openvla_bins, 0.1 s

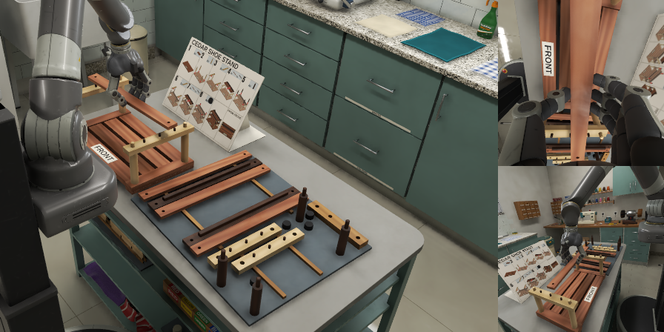R -397 -229 1788, 0 76 64, 69 -47 55, 32, tips 0 -29 175, 30 27 178, 0 27 178, -30 27 178. Base. Camera 1131, 8 -80 -59

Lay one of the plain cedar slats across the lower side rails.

125 131 132 129 131 128 30 128 128 128 128 128 128 128 128 128 128 128 128 128 128 128
